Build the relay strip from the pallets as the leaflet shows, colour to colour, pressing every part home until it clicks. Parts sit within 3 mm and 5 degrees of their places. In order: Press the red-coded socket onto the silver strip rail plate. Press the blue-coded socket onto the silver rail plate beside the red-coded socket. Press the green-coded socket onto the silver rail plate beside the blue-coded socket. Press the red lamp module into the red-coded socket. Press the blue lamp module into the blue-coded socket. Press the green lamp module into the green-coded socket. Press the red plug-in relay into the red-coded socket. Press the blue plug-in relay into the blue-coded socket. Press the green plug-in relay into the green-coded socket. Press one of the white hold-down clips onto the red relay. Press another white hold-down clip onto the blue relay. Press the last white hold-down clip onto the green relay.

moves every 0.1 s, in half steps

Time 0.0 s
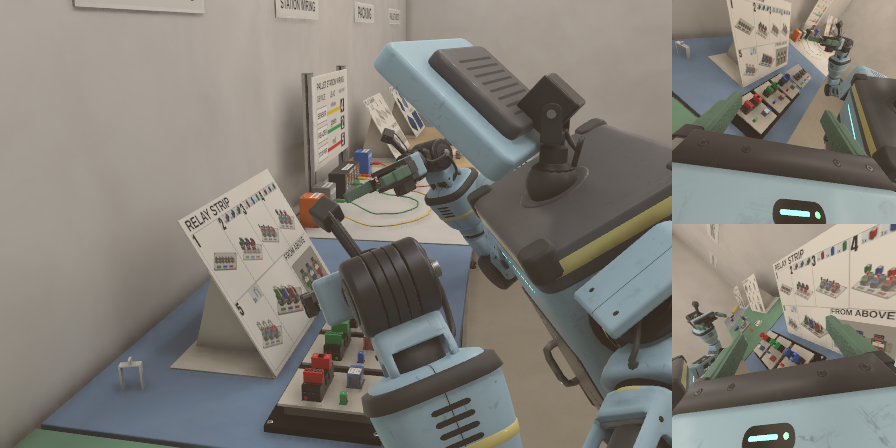C516 R517578565429518432443541571110e600631604 L510572430490533594594471520110e547618350

hold
R501492498501500498500
R499478497503500497500
R498460495507500494500
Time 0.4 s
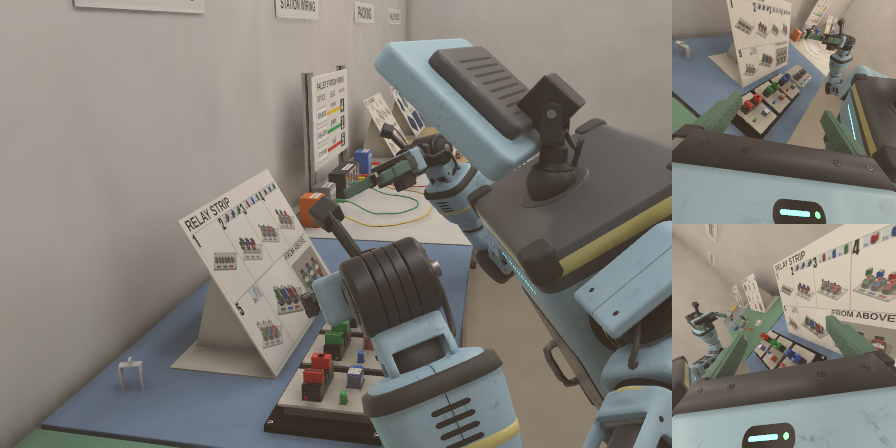C516 R517575565429521433444541572110e600628606 L510572430490533594594471520110e547618350

R499446491508498490500
R494442489508496490500
R484446487503494493500
R484458498496496499500
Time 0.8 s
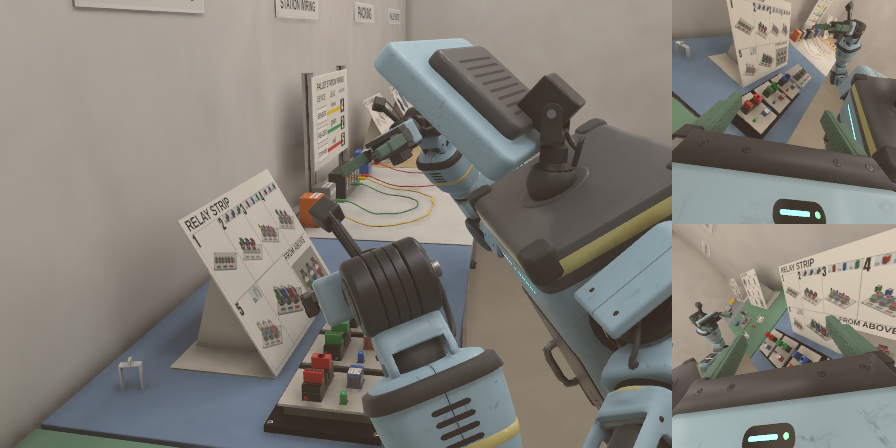C516 R515563563433528431444542572110e595611614 L510572430490533594594471520110e547618350

R494474515490502509500
R508488518490506513500
R518500509494506510500
R516502502498504506500
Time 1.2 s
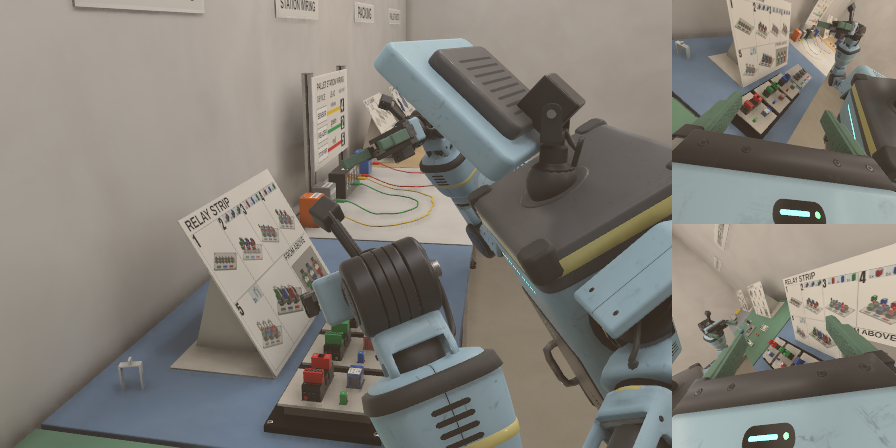C516 R517561565429519432444542571110e595615613 L510572430490533594594471520110e547618350

hold
hold
R500502500
R501496498 L500496500
R503486499e498490499 L502486501e506480491
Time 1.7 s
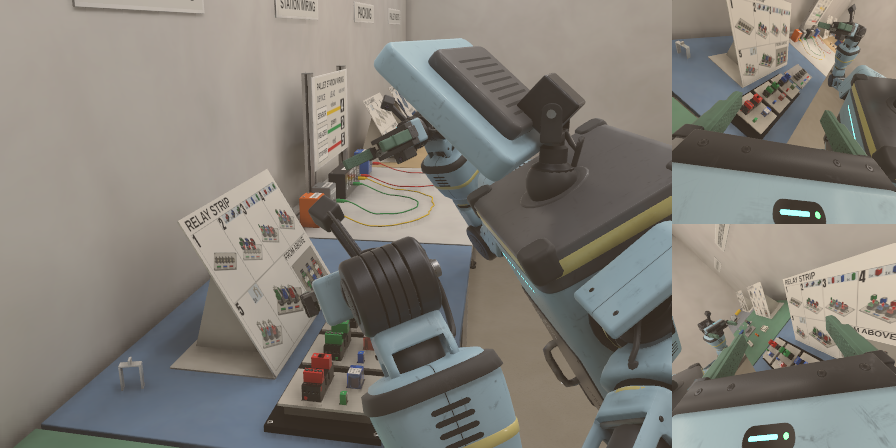C516 R517561565428519433444542571110e595616612 L510572430490533594594471520110e547618350

R502472501499498502500e496478499 L502472501e511462487
R502462501e494468498 L503460499499500502500e513450488
R502452501e494458500 L501452498e510444491
R502442501502502501500e494446504 L500444500e506438491
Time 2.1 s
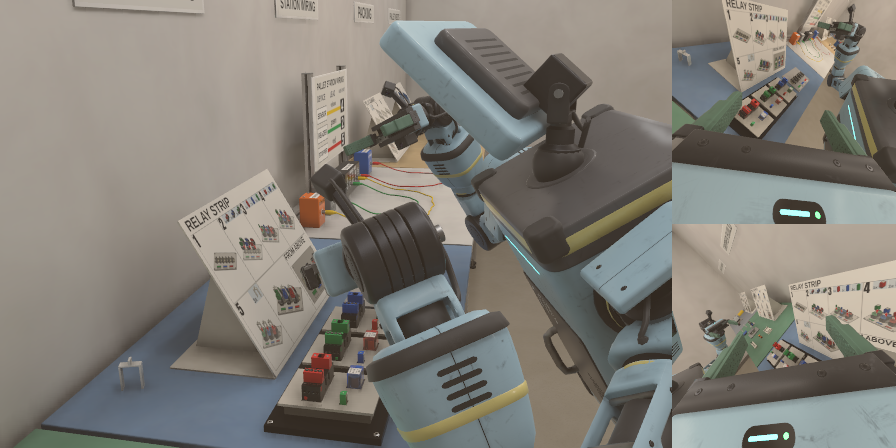C516 R518552565429518432442541571110e594609612 L510563430490533594594472520110e549608348

R502448501e497450503 L500450500e507444494
R500456500499500502500e501460498 L503456499e510452497
R500458500e503462497 L502458501501500503500e512452498
R502458501e503458499 L500456500e512450496
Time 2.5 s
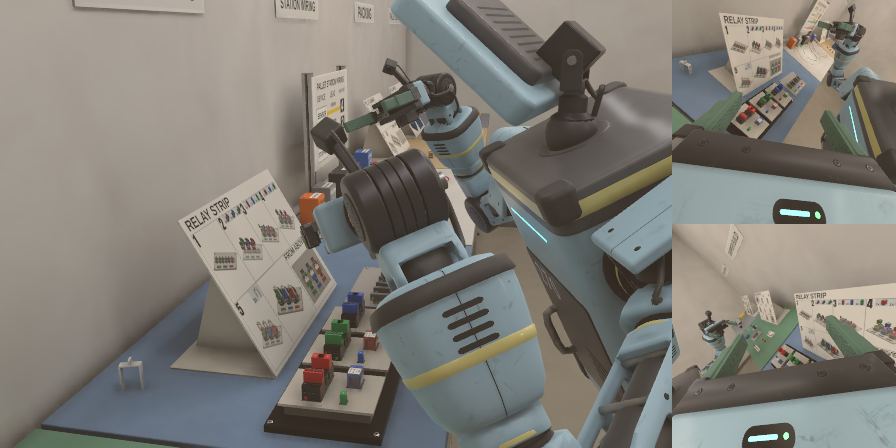C516 R518541565428517432442540571110e593599612 L511552430490533594594472520110e551596347

R503458499e503458499 L500458500e512450498
R503458499e503458499 L502458501e511450500
R502458501e503458497 L503458499e513450501
R502458501e505456498 L501458498e515450500
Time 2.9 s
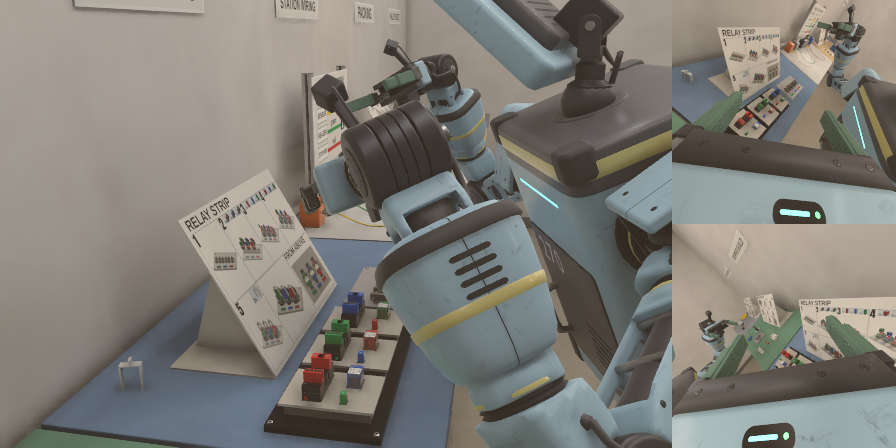C516 R519531565428517432442540571110e594589612 L511542430490533594594473520110e554585347

R502460501e508458497 L500462500e517450500
R500464500e510460497 L500464500e519452501
R497464501e510458497 L500464500e518452503
R497468501e512460496 L498470499e520454504
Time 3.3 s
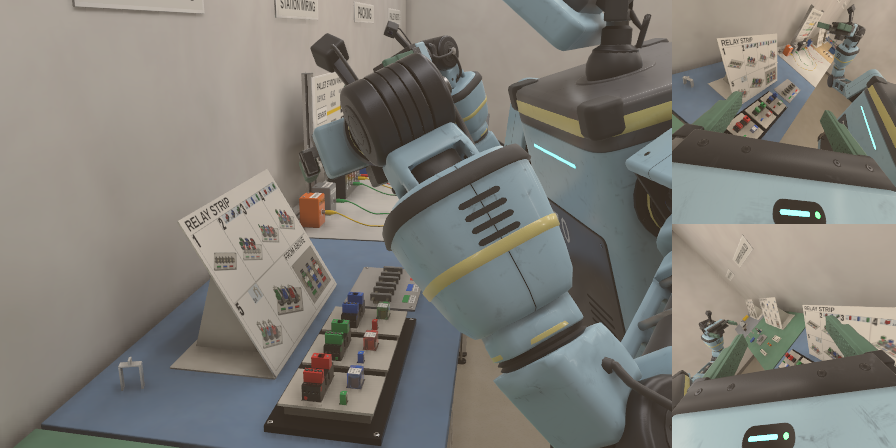C516 R519523565429517432442541571110e596579612 L511533430490533594594473519110e557574347

R496480500e515466495 L496482500499500497500e526458504
R491496501501500498500e512480496 L494498500e518474503
R491506501500500496500e504492500 L494506500499500497500
hold
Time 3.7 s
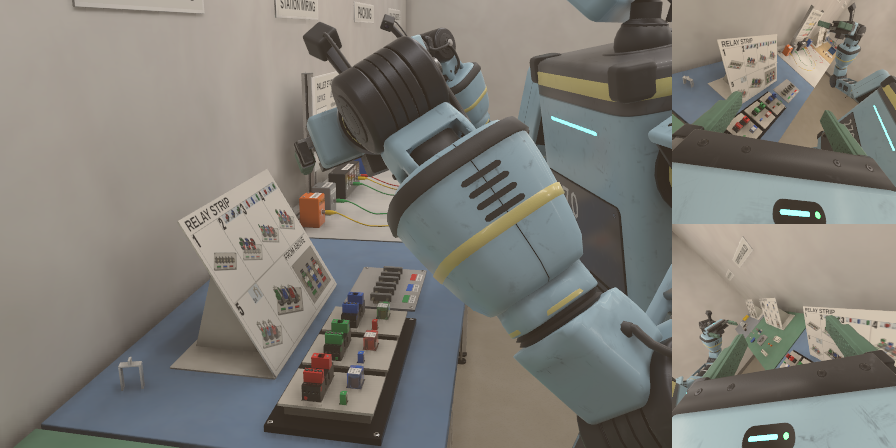C516 R517521565429518432443542571110e598575611 L510533430491533594594471519110e561568348

hold
hold
hold
B499501500
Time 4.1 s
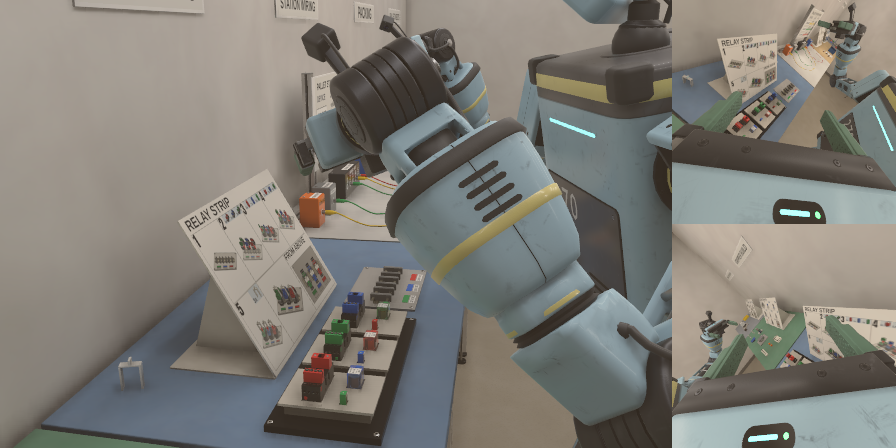C516 R517521565429518432443542571110e598575611 L510532430491534594594471520110e561568348

B498504500
B495510500
B491515500
B488520501
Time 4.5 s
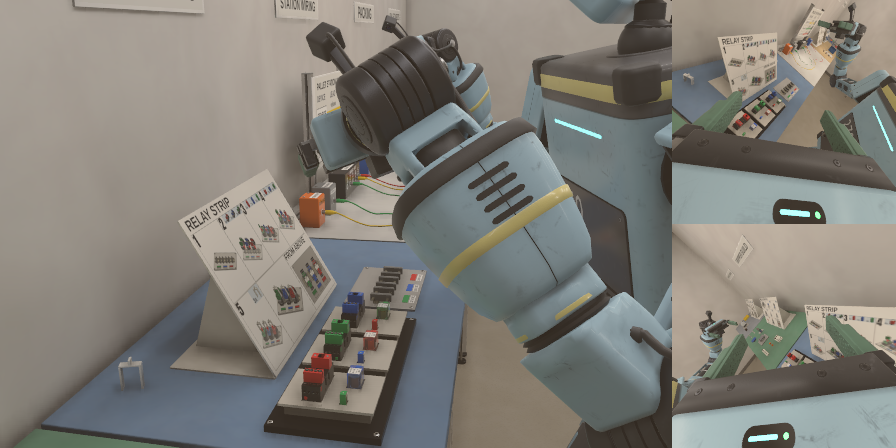C516 R518521563429518432443542571110e600575607 L511532428491534594594471520110e563568344

B486525501
B485529501
B483531500
L499500497 B482533500
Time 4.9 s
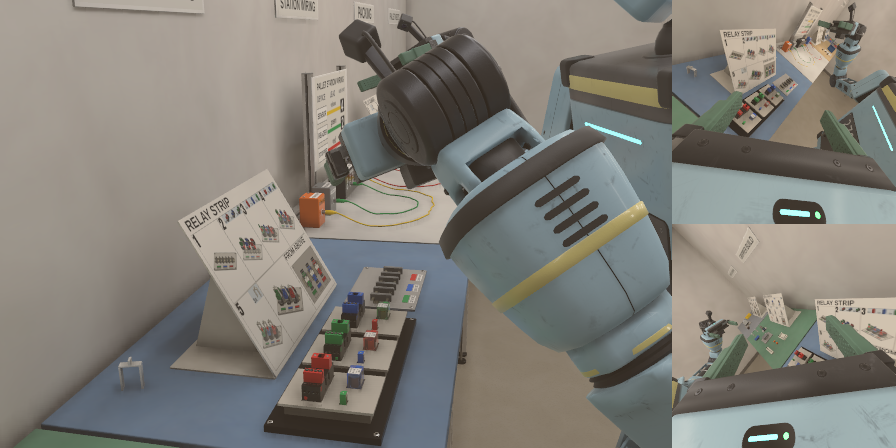C516 R525521551429518432443542571110e607575595 L518532416491534594594471520110e570568332

B481535501
R503498499 B480536501
B480535501
B481534501
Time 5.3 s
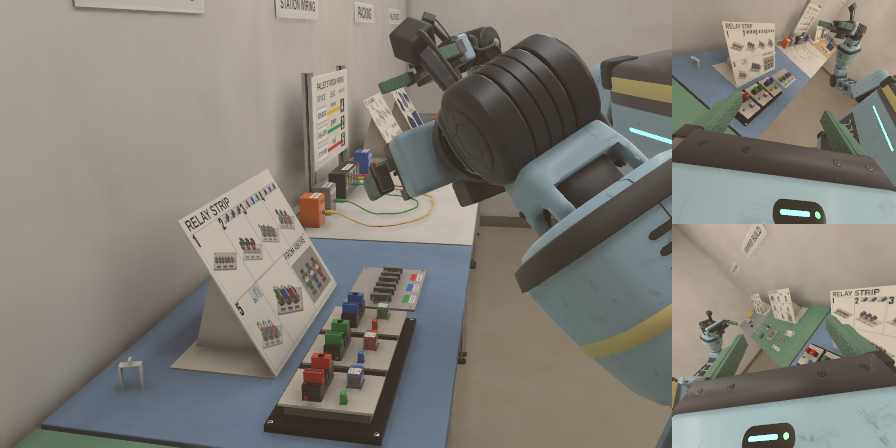C516 R535521533429518432443542571110e615575579 L528532398490533594594471520110e579568316

B482533501
B483530500
B485526500
B487522500
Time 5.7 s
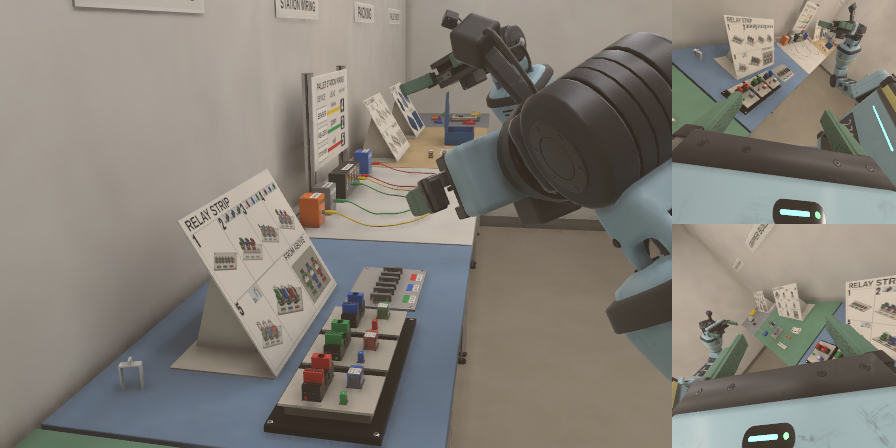C516 R542521520429518432442542571110e623575566 L535532385490533594594471520110e587568302

B490518501
B493513501
B496508500
hold
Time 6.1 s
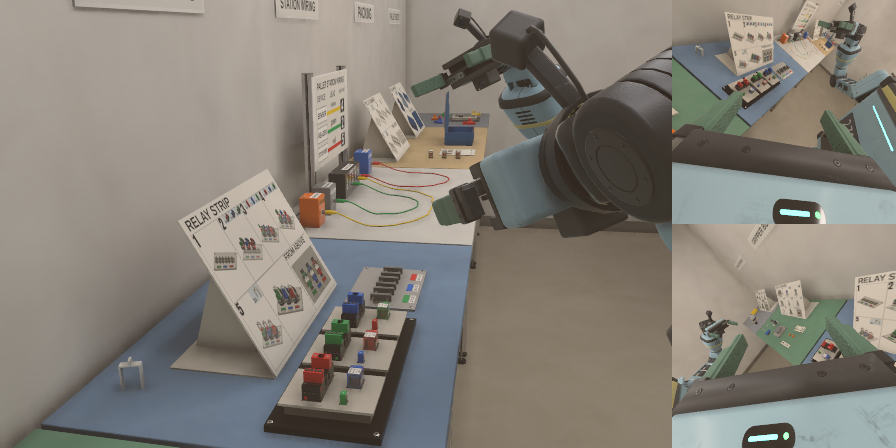C516 R546521513429518432442541570110e626575560 L540532378490533594594471520110e591568296

hold
R497504503500500500460
R492512493504496500460
R484526481506492500460
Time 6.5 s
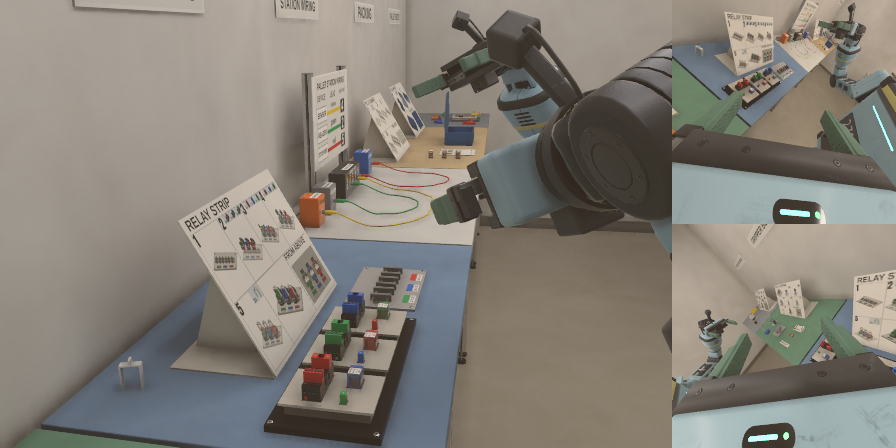C516 R545522513430519431442541570090e626575560 L539532379490534594594471520110e591568296

R469544469512488503460
R457562462516484502470
R451572455519482501500
R448578452522480500500
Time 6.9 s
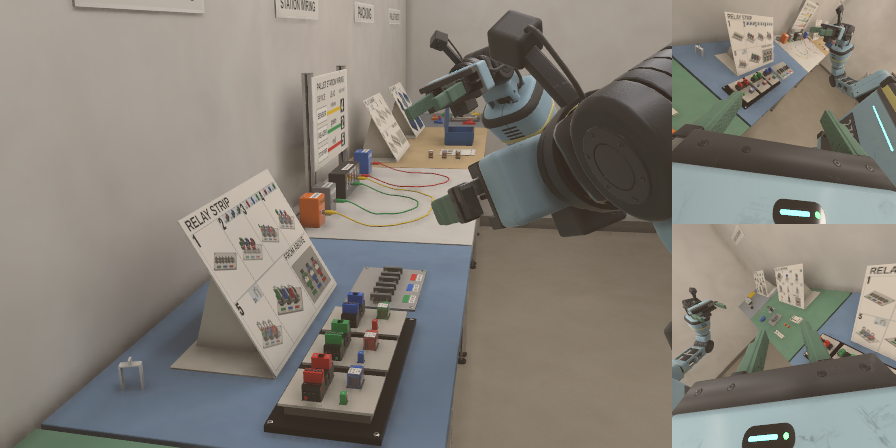C516 R538533506437525426434534568046e623574560 L539532378490534594594471520110e591568296

R446580451523478502500e461488495
R448580452521478502500e449500486
R448580452521480502500e440510477
R446580451521480502500e433518467
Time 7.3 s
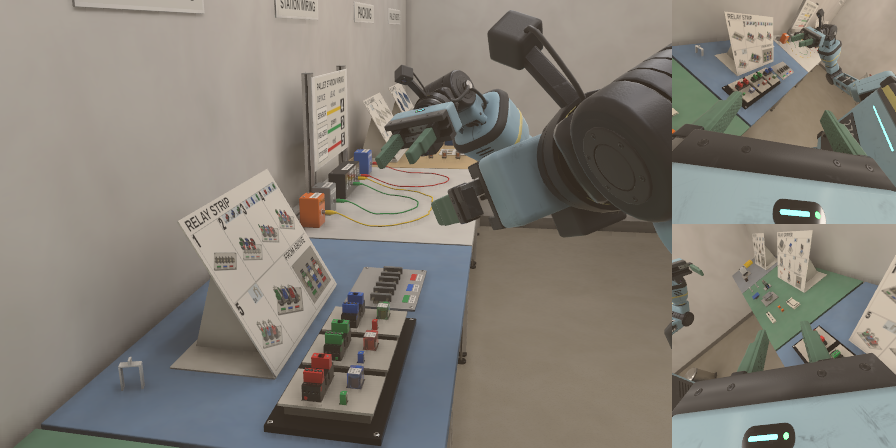C516 R525553493451539422422521559046e613573557 L539532378490534594594471520110e591568296

R446578451521480502500e430522459
R447580453523480501500
R447580453523478501500
R447578453521478502500
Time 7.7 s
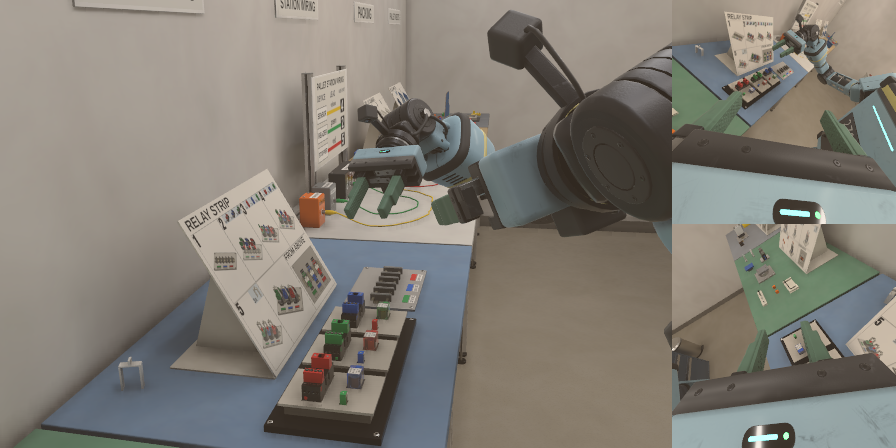C516 R513571482465552422413511547046e597577547 L539532378490534594594471520110e591568296

R447578453521480502500
R447578453523480502500
R449580456523482502500
R452578459519484501500
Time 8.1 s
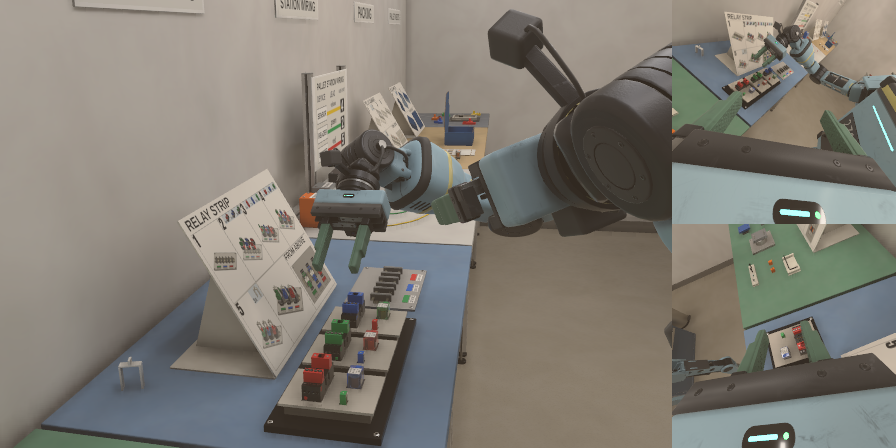C516 R503586473475562426406504535046e584579535 L539532378490534594594471520110e591568296

R459576467514486501500
R471570476512488503500
R484556487508494501500
R493538495
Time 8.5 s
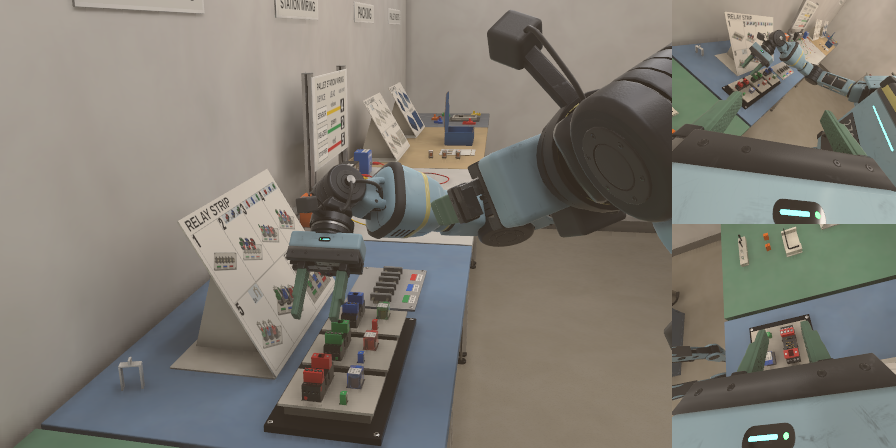C516 R495604466483570431403500525046e577580526 L539532378490534594594471520110e591568296

R498522499
hold
hold
hold
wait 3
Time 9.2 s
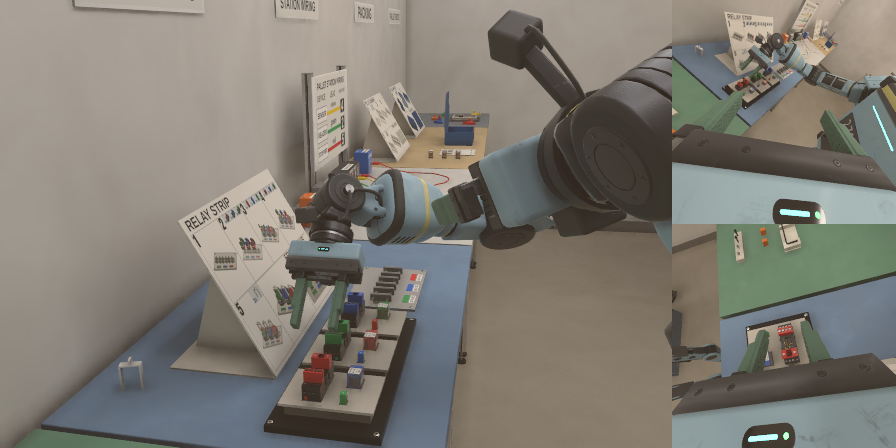C516 R495606466482570431403500525046e578581525 L539532378490534594594471520110e591568296

R501514498500498500500
R502530494
R503544493502498501500
R503550493502496501500
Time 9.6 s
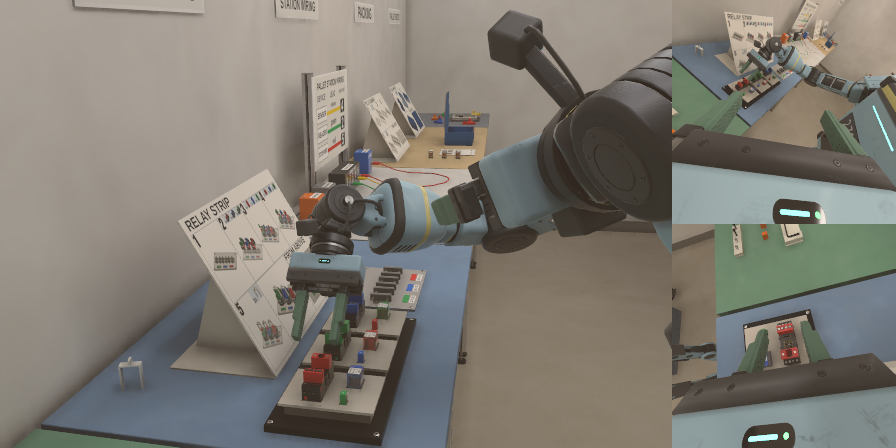C516 R495612465483571431403500524046e578583524 L539532378490534594594471520110e591568296

R502548494 L500500500
R501544498
R500536500
R500528500
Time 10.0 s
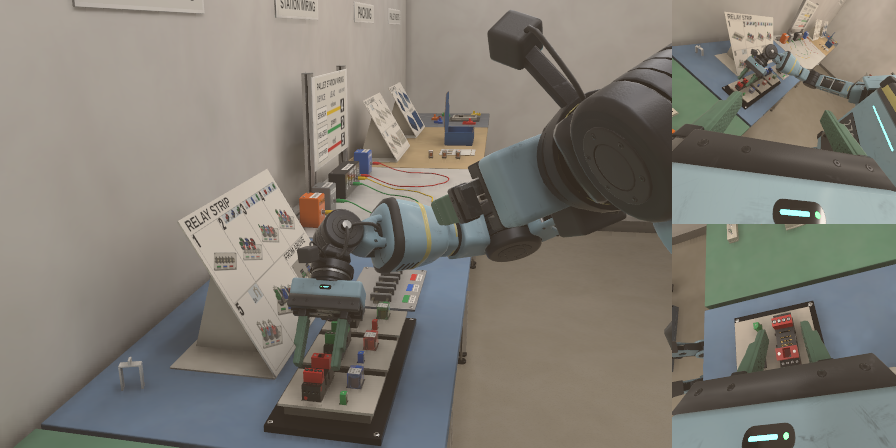C516 R496622464484571431403500522046e579586522 L539532378490534594594471520110e591568296

R500516500
hold
hold
R500500500500500500460
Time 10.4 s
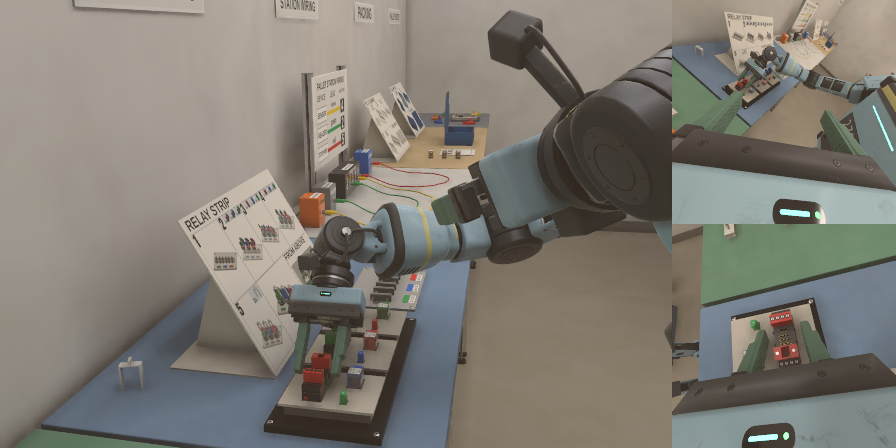C516 R496624464484571431403500522046e579587522 L539532378490534594594471520110e591568296

R500500500500500500460
R500500500500500500460
R500500500500500500472
hold
hold
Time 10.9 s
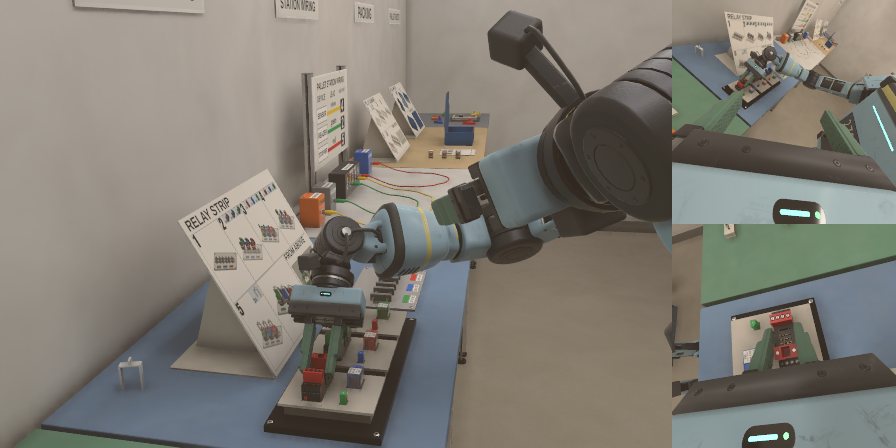C516 R496624464484571431403500522027e579587522 L539532378490534594594471520110e591568296

R500484500
R501466503
R502452512497504501500
R506444524496510500500e514494525
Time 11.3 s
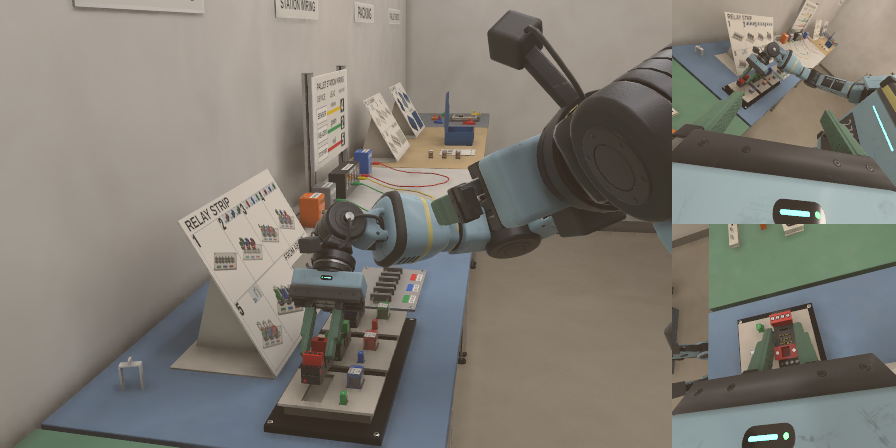C516 R496616466482570431403500525027e579585524 L539532378490533594594471520110e591568296

R509434538490518498500e524496537
R511428549484522498500e533494547
R512424556479524498500e540496552
R515418560477526499500
